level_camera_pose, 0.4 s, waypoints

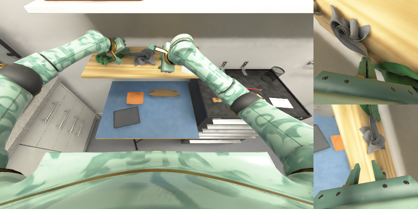R 21 344 466, -30 70 65, 7 -66 75, 35. L -176 370 605, 41 63 66, -87 49 6, 2. Base. Head 0 58. Camera 1582, 0 85 53, 100 0 0
R505586367470570565507434575035 L456592401541563566413549506002 B500500500 E500500

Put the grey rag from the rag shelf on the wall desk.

R504586367469571563530444577035 L455592400545562564417555506000
